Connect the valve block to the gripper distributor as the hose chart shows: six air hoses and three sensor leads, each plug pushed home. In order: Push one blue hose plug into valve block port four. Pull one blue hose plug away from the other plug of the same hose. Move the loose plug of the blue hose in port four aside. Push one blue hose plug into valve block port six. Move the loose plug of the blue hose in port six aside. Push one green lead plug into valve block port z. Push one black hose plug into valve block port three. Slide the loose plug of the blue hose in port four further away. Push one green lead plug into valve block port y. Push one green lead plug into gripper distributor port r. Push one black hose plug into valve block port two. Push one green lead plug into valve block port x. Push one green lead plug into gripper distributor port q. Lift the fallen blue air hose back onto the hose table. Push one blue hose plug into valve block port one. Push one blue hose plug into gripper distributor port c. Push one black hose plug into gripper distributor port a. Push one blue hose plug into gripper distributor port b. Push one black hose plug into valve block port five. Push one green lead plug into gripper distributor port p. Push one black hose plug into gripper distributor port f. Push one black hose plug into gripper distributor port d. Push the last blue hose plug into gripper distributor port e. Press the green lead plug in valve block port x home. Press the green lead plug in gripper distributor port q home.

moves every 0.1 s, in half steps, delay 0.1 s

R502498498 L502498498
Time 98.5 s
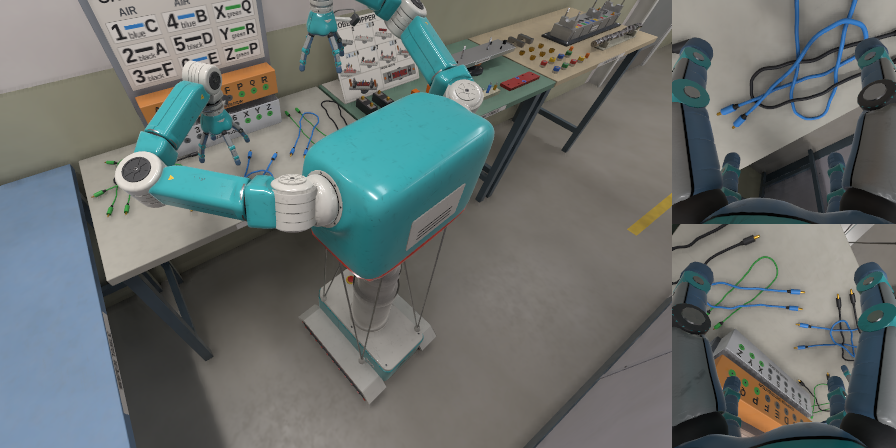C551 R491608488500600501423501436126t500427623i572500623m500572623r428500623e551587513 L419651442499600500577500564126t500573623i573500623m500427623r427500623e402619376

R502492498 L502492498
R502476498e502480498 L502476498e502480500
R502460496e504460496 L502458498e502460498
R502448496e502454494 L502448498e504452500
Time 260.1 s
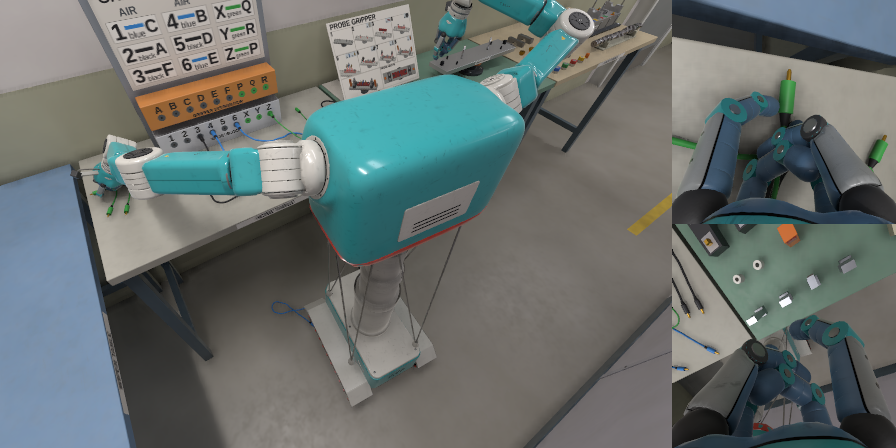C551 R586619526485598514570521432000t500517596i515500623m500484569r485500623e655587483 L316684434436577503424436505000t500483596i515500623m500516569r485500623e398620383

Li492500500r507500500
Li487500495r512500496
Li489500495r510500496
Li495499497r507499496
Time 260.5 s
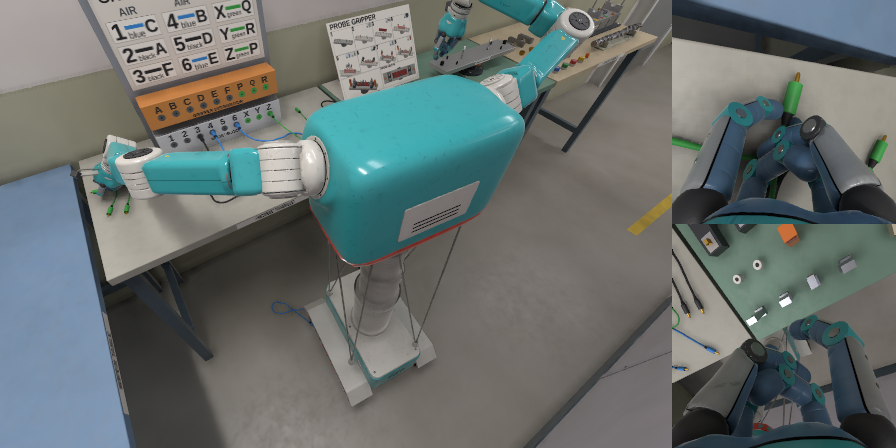C551 R586619526485598514570521432000t500517596i515500623m500484569r485500623e655587483 L316685434436577503424436505000t500483596i508500622m500516569r491500622e398620383

Rm500500507 Li498500499r504498498
Lr504498498
Li498501499r504498498
Li498501499r503497498
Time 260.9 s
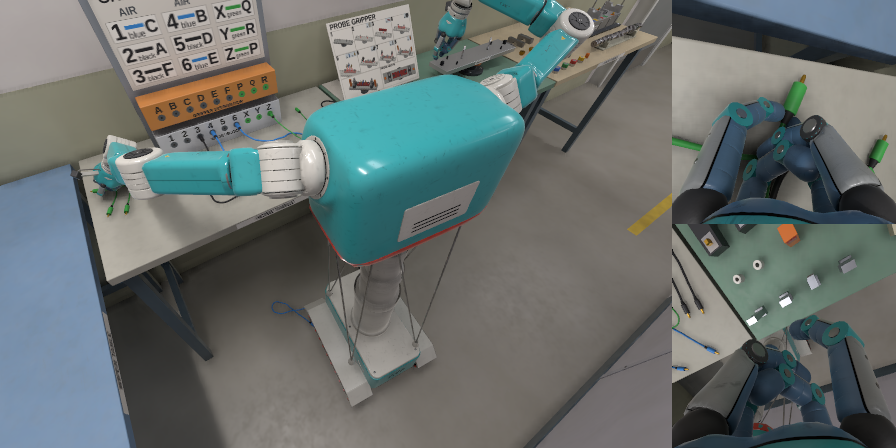C551 R586619526485598514570521432000t500517596i515500623m500484569r485500623e655587483 L316685434436577503424436505000t500483596i509500622m500516569r491500622e398620383

Li499501500r503497499
Li499501500r503497499
Li500502500r503496499
hold
Li490500495r510500495
Li486500491r514500491
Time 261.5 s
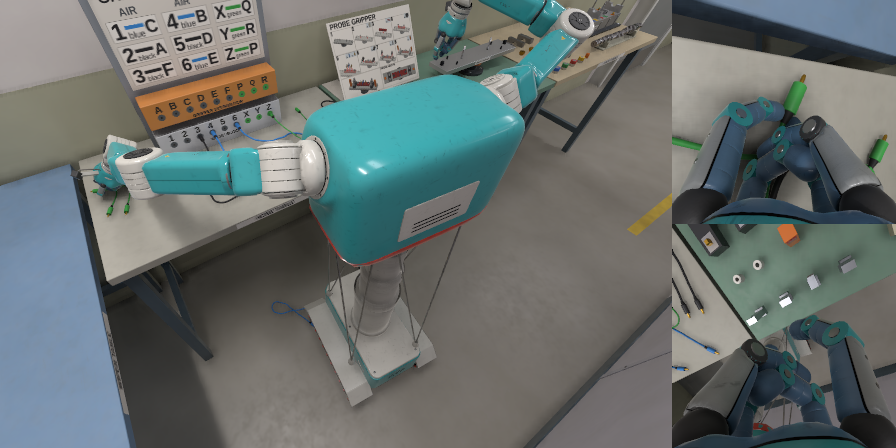C551 R586619526485598514570521432000t500517596i515500623m500484569r485500623e655587483 L317685434436577503424436505000t500483596i509500622m500516569r491500622e398620383

hold
hold
hold
hold
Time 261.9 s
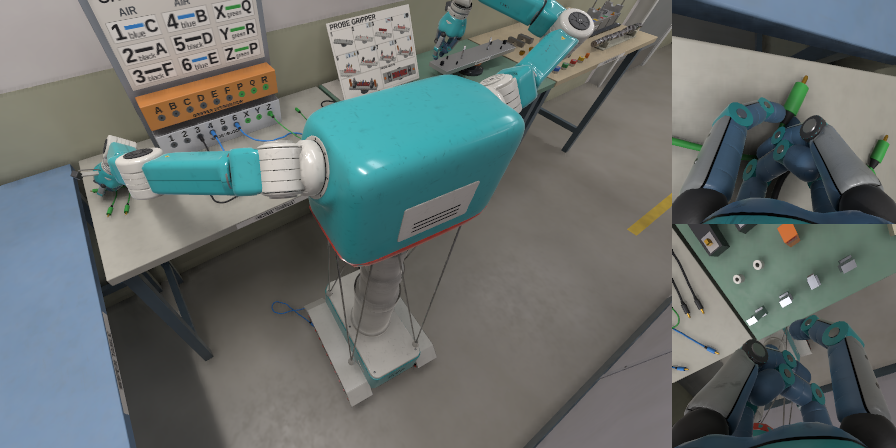C551 R586619526485598514570521432000t500517596i515500623m500484569r485500623e655587483 L316685434436577503423436505000t500483596i508500621m500516569r492500621e398620383

hold
hold
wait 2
L504492500
L508486499
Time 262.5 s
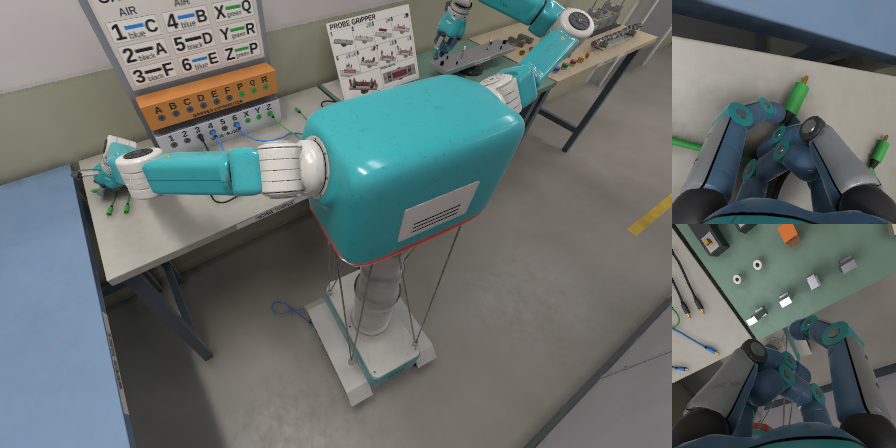C551 R586619526485598514570521432000t500517596i515500623m500484569r485500623e655587483 L317685434436577503423436505000t500483596i508500621m500516570r493500621e398620383

L510478497
L514474495
L512476497
L508484497
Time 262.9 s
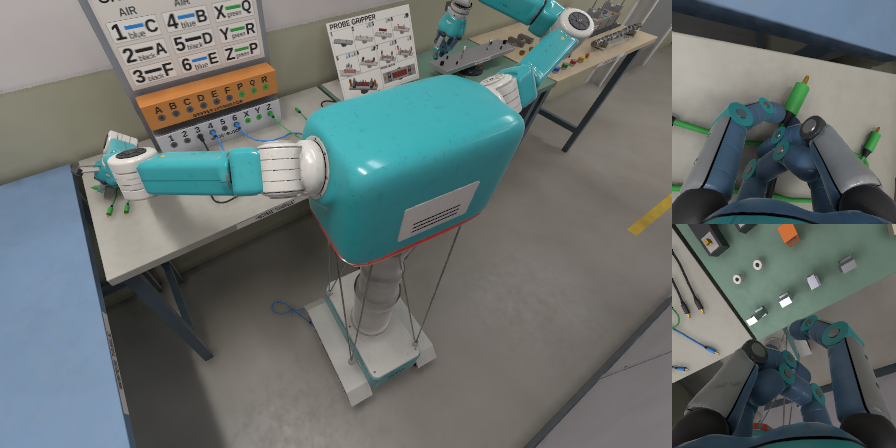C551 R586619526485598514570521432000t500517596i515500623m500484569r485500623e655587483 L319681434436577503424436505000t500483596i508500621m500516569r493500621e397617380

L506490500
hold
hold
hold
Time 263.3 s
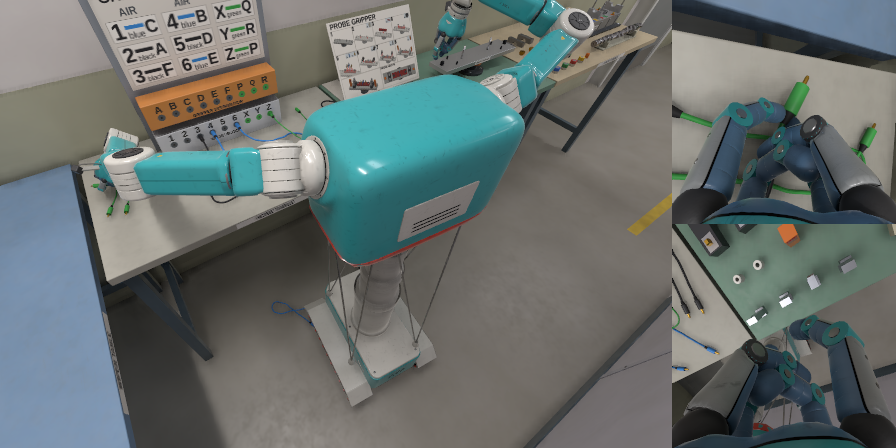C551 R586619526485598514570521432000t500517596i515500623m500484569r485500623e655587483 L320679434436577503424436505000t500483596i508500621m500516569r493500621e396616378

L500488500
L502476502
L507450517500494504500
L515426535501488508500
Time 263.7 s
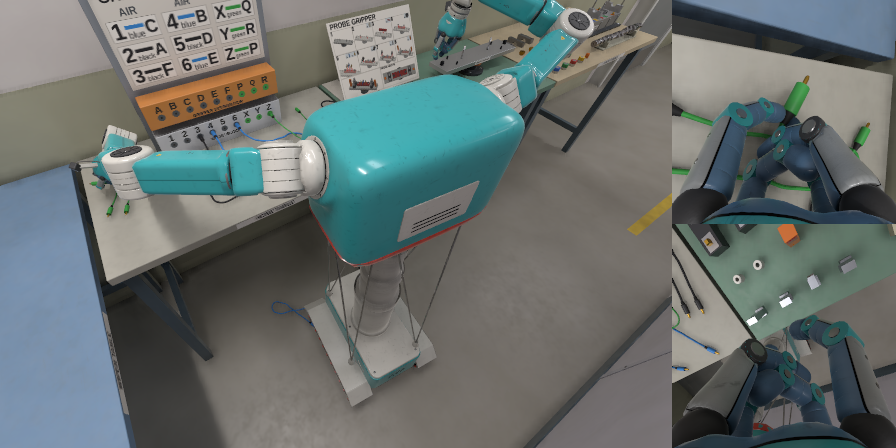C551 R586619526485598514570521432000t500517596i515500623m500484569r485500623e655587483 L320674435435576502424435503000t500483596i508500621m500516570r493500621e396613378

L522406544501488510500e500462524
L526394546501494510500e500452522
L527386536501502510500
L528384526501512508500
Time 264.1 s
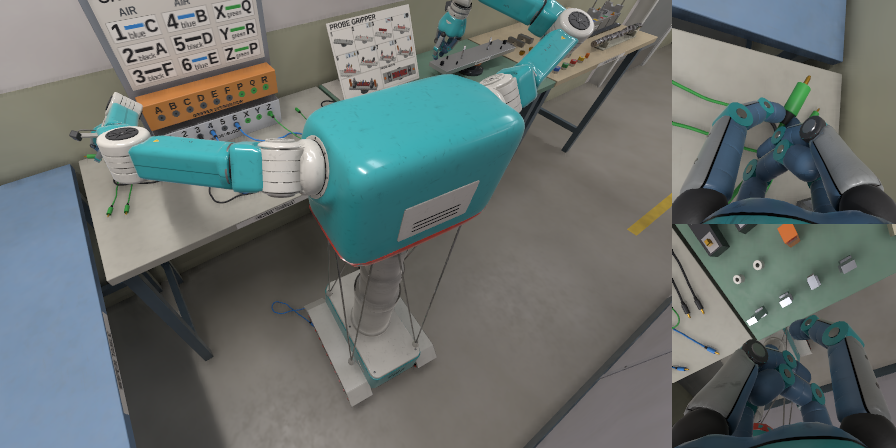C551 R586619526485598514570521432000t500517596i515500623m500484569r485500623e655587483 L325655444430572499429430499000t500483596i508500621m500516569r493500621e396607382

L529382518501518508500
L529380514501520508500
L529380510501522508500
L529380506503526508500
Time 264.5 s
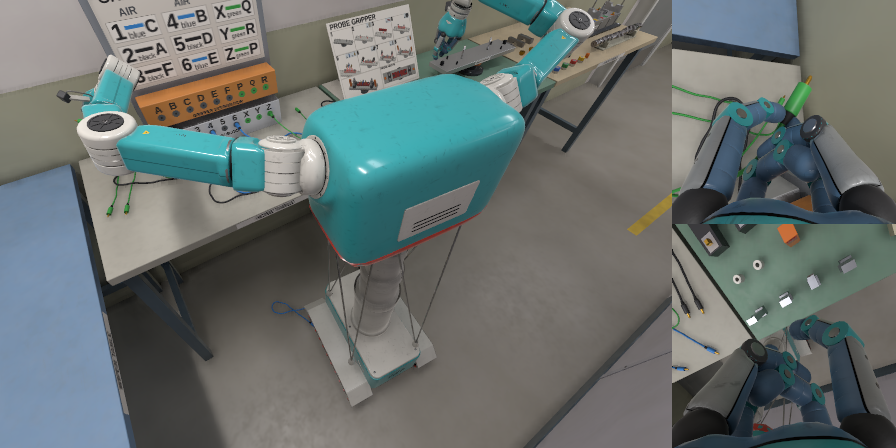C551 R586619526485598514570521432000t500517596i515500623m500484569r485500623e655587483 L331630448426567509434426508000t500483596i508500621m500516569r493500621e396596377

L526380496502526506500
L527380490502526506500
L527380484502528506500
L526380476502530506500
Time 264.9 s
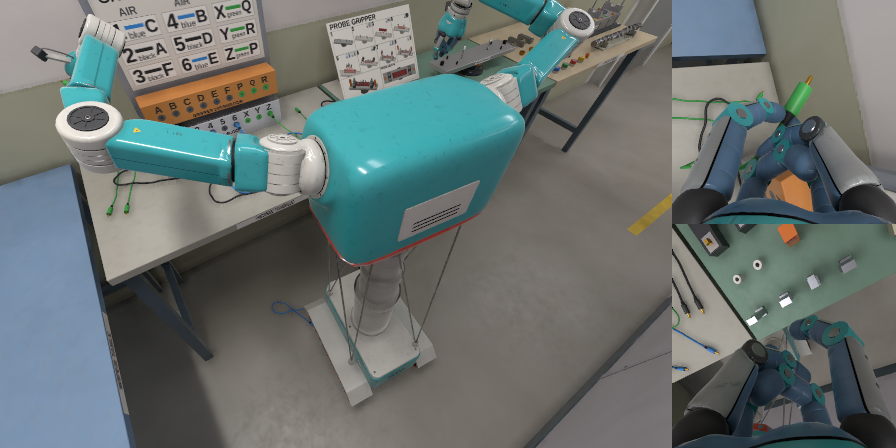C551 R586619526485598514570521432000t500517596i515500623m500484569r485500623e655587483 L338601447427562527441422521000t500483596i508500621m500516570r493500621e397585366

L526382470502530506500
L526382468502530504500
L527384464502530504500
L527386458502530502500
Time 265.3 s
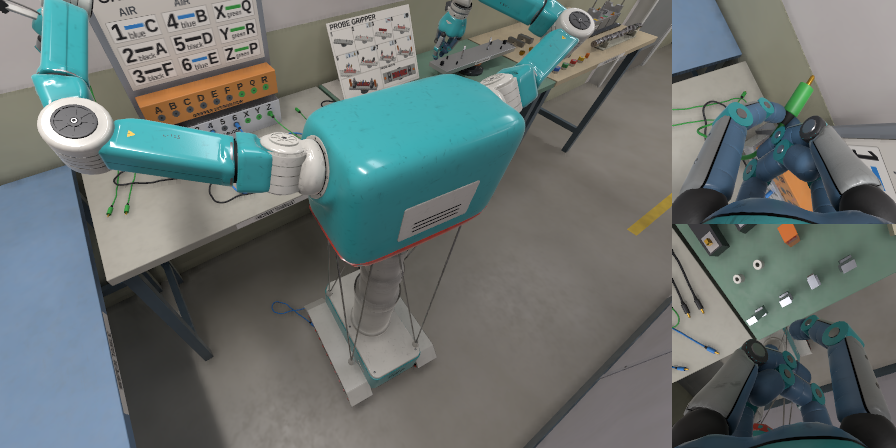C551 R586619526485598514570521432000t500517596i515500623m500484569r485500623e655587483 L343578442432560542449420531000t500483596i508500621m500516569r493500621e400580359

L528390454500532502500
L528398452500532500500
L523422462500524500500
L516446475500516500500
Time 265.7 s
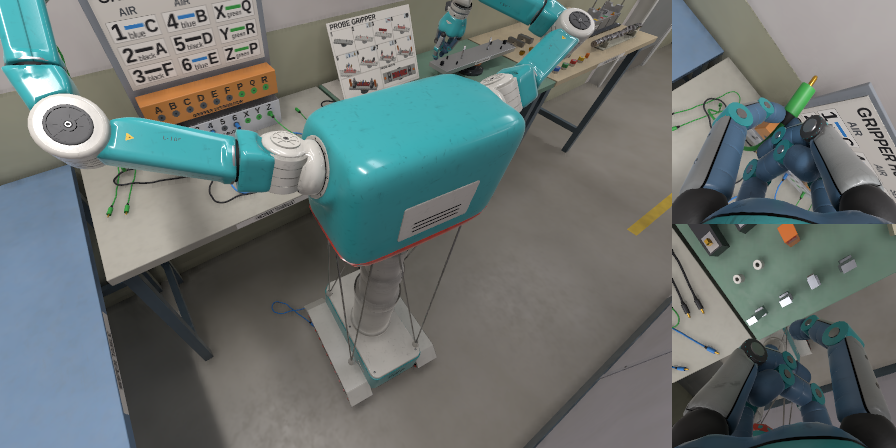C551 R586619526485598514570521432000t500517596i515500623m500484569r485500623e655587483 L350554432444559558459419542000t500483596i508500621m500516569r493500621e402574355

L509472487500508500500
hold
L500498498
hold
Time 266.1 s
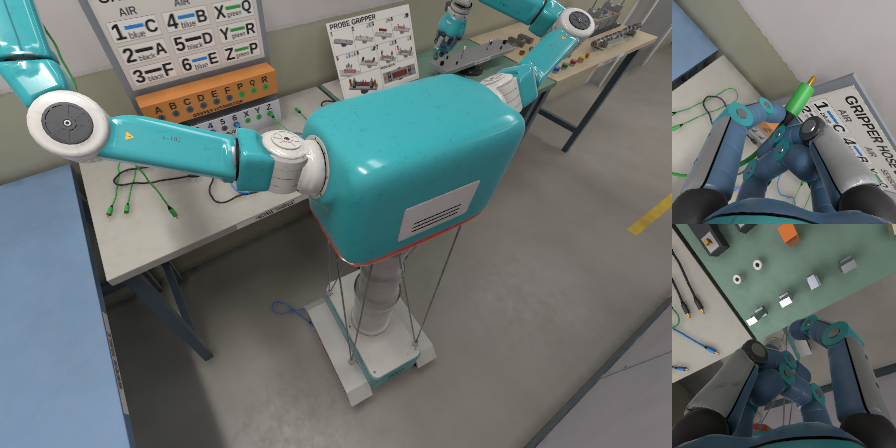C551 R586619526485598514570521432000t500517596i515500623m500484569r485500623e655587483 L351551430446559560461419544000t500483596i508500621m500516569r493500621e402573356

hold
hold
hold
L500498500
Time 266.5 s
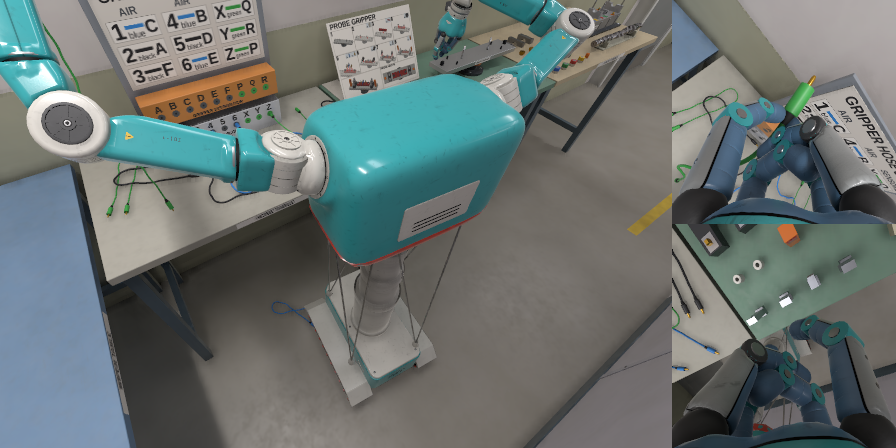C551 R586619526485598514570521432000t500517596i515500623m500484569r485500623e655587483 L351551430446559560461419543000t500483596i508500621m500516569r493500621e402573355

hold
hold
L500498498
hold
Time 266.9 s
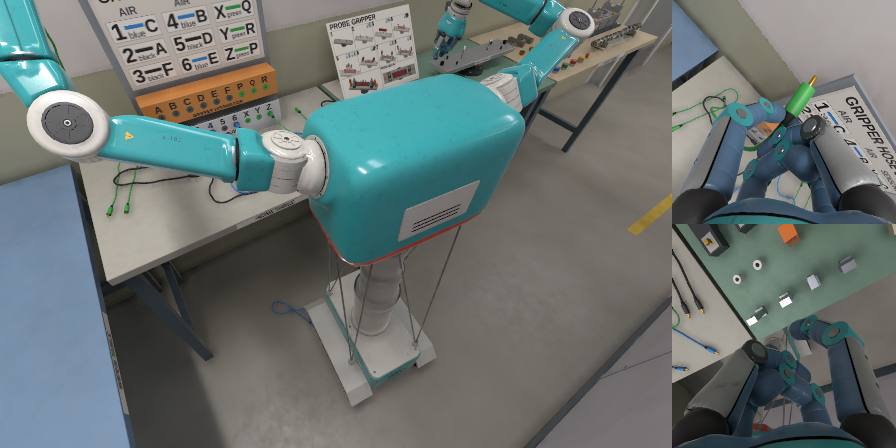C551 R586619526485598514570521432000t500517596i515500623m500484569r485500623e655587483 L351551430446559560461419543000t500483596i508500621m500516569r493500621e402573356

hold
hold
hold
hold
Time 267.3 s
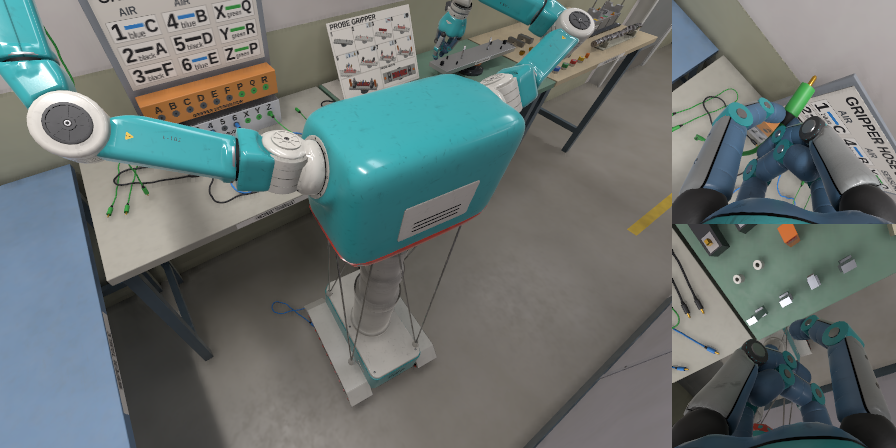C551 R586619526485598514570521432000t500517596i515500623m500484569r485500623e655587483 L351552430446559560461419543000t500483596i508500621m500516569r493500621e402573356

hold
hold
hold
hold
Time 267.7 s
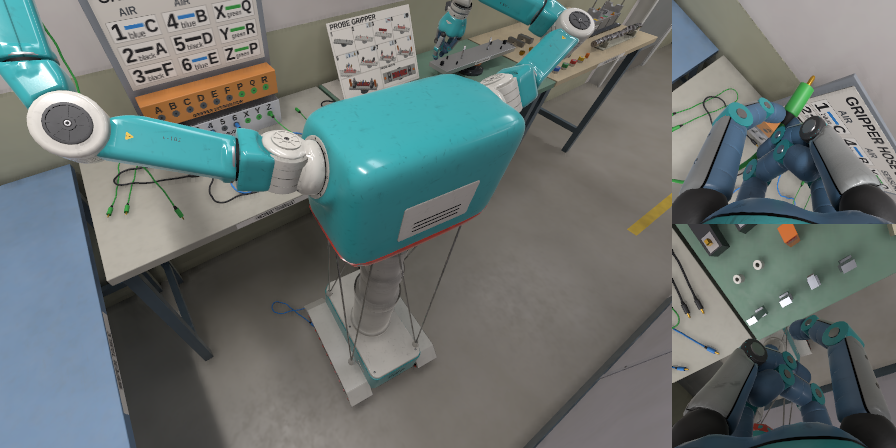C551 R586619526485598514570521432000t500517596i515500623m500484569r485500623e655587483 L351552430446559560461419543000t500483596i508500621m500516569r493500621e402573356

hold
hold
hold
hold
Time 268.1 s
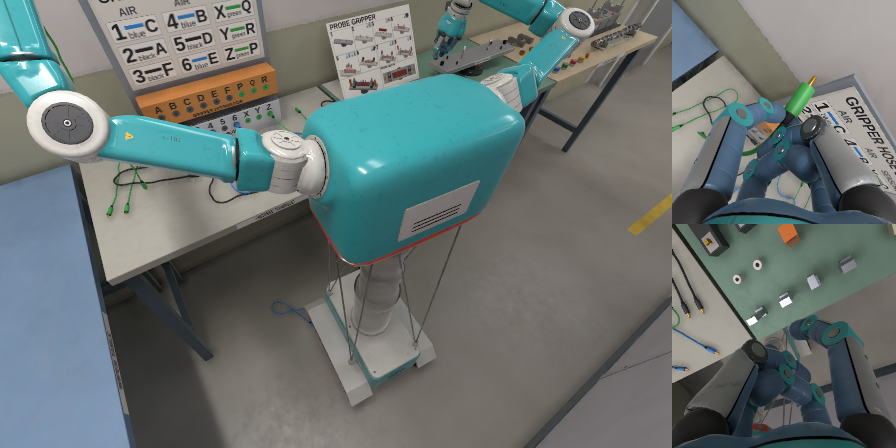C551 R586619526485598514570521432000t500517596i515500623m500484569r485500623e655587483 L351552430446559560461419543000t500483596i508500621m500516569r493500621e402573356

hold
hold
hold
hold
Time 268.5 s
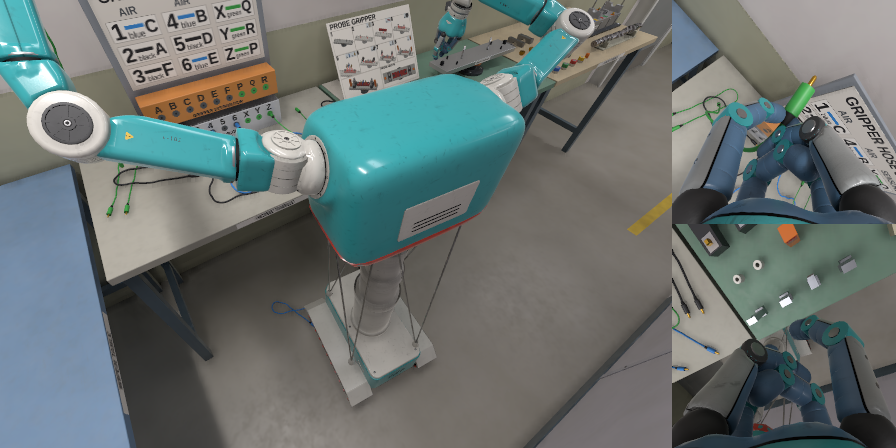C551 R586619526485598514570521432000t500517596i515500623m500484569r485500623e655587483 L351552430446559560461419543000t500483596i507500621m500516569r493500621e402573356

hold
hold
hold
hold
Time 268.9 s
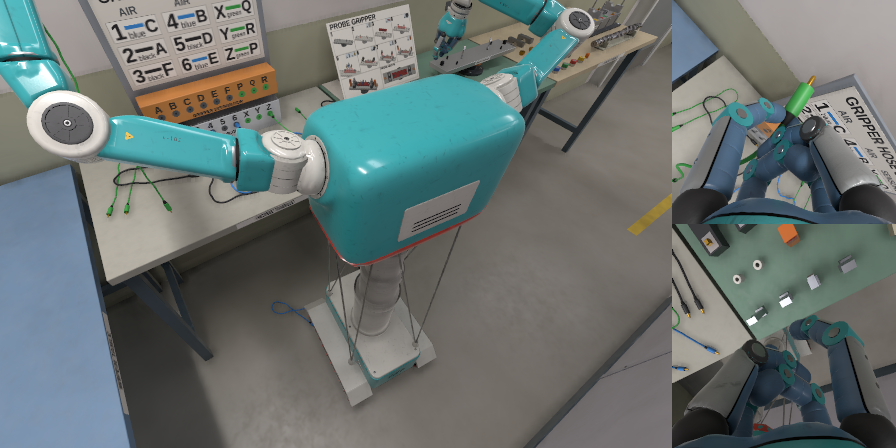C551 R586619526485598514570521432000t500517596i515500623m500484569r485500623e655587483 L351552430446559560461419543000t500483596i507500621m500516569r493500621e402573356

hold
hold
hold
hold
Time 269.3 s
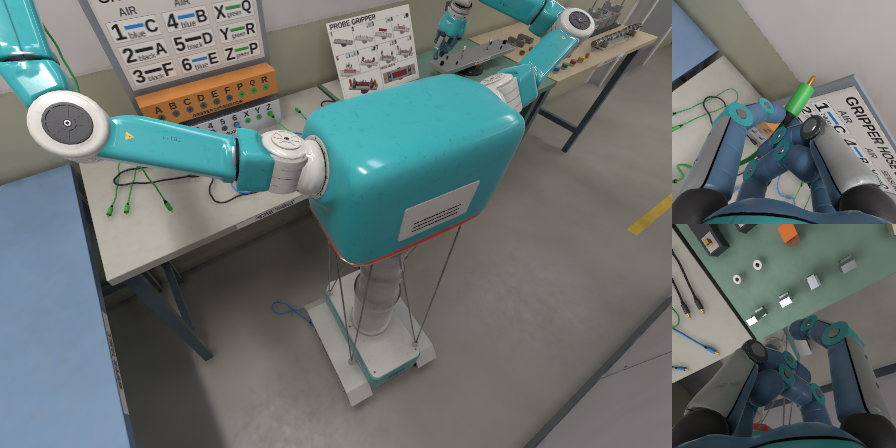C551 R586619526485598514570521432000t500517596i515500623m500484569r485500623e655587483 L351552430446559560461419543000t500483596i507500621m500516569r493500621e402573356

hold
hold
hold
hold
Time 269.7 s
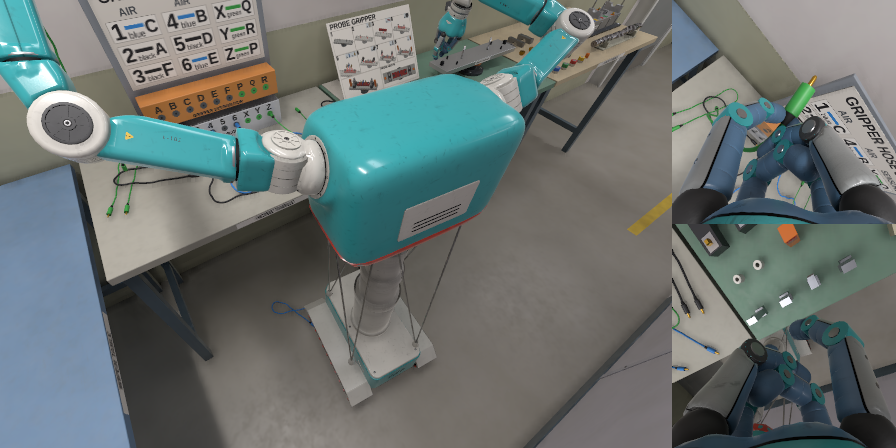C551 R586619526485598514570521432000t500517596i515500623m500484569r485500623e655587483 L351552430446559560461419543000t500483596i507500621m500516569r493500621e402573356

hold
hold
hold
L515500489500504500500
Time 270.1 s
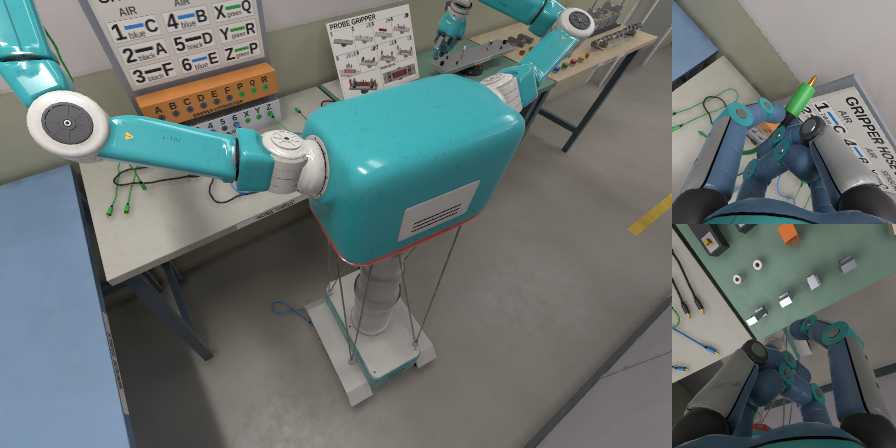C551 R586619526485598514570521432000t500517596i515500623m500484569r485500623e655587483 L351552430446559560461419543000t500483596i507500621m500516569r493500621e402573356

L530504476500508500500
L549510458500514500500
L564520447500518500500
L565544453500518498500e542506400
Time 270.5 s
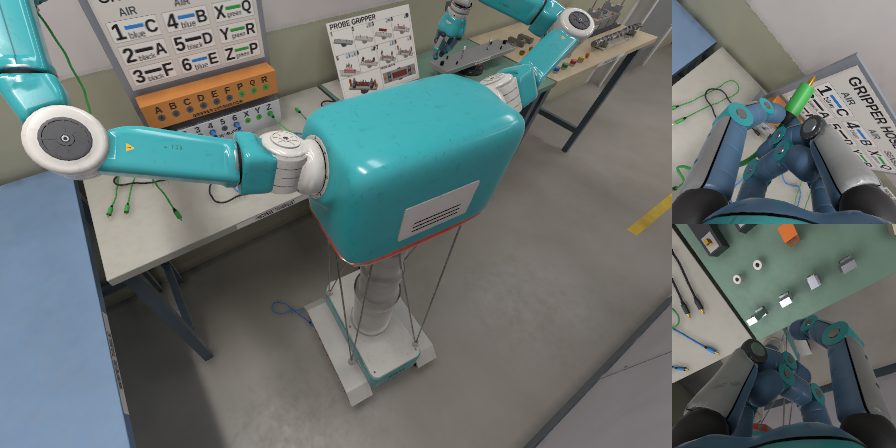C551 R586619526485598514570521432000t500517596i515500623m500484569r485500623e655587483 L361555423451559565465419547000t500483596i507500621m500516569r493500621e407574341

L557568465498514496500e547508408
L553580482498510496500e544508424
L554582496498506496500
L559578507496504496500
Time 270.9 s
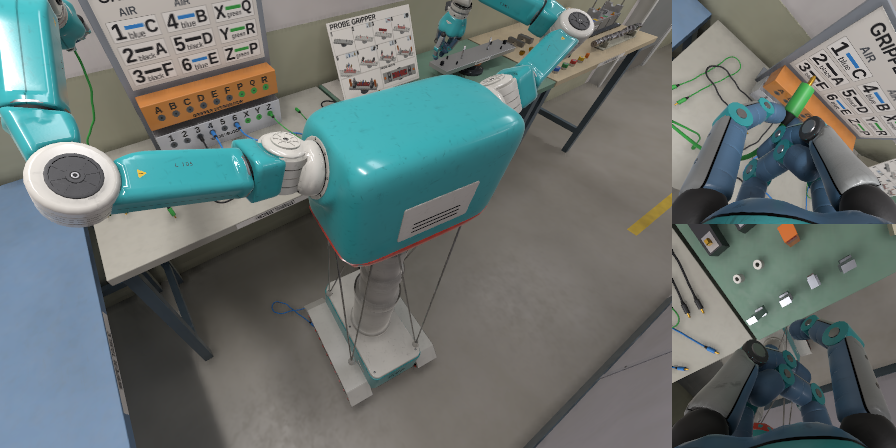C551 R586619526485598514570521432000t500517596i515500623m500484569r485500623e655587483 L374572419457560567467420551000t500483596i507500621m500516569r493500621e416575324

L564574519
L565570531496500496500
L565564541494500496500
L564560547
